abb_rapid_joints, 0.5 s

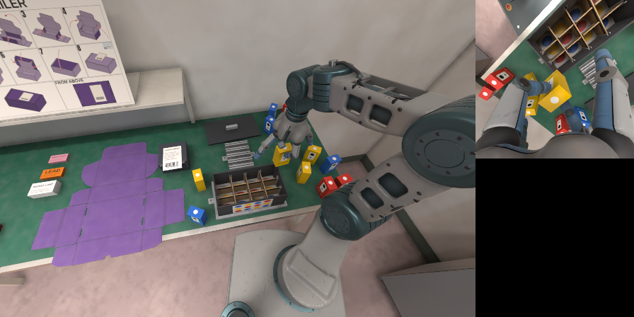R joints 32 -66 -9 125 1 64 9, 428 56 206, 2 0 -100, 92 39 1, 27, tips 0 -22 156, 100 0 155, 0 24 157, -99 0 155. Torso joints 581. Base. Head 6 56. Camera 10 171 741, 56 6 -83, 11 -99 0
MoveAbsJ [32.5,-65.8,-9.3,124.7,1.3,63.9,8.9], vmax, fine, tool0;
g_MoveTo 27.1;
Set_thumb [0.0,-22.2,156.5];
Set_index [100.3,0.0,154.9];
Set_middle [0.0,23.9,157.1];
Set_ring [-98.7,0.0,155.3];
Set_torso [581.4];
Set_base [0.0,0.0,0.0];
Set_head [6.5,55.9];

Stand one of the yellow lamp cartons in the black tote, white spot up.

MoveAbsJ [28.0,-73.3,-18.6,134.5,-0.2,63.9,27.7], vmax, fine, tool0;
g_MoveTo 12.4;
Set_thumb [0.0,-11.7,151.6];
Set_index [98.0,0.0,155.8];
Set_middle [0.0,6.5,148.6];
Set_ring [-97.3,0.0,156.1];
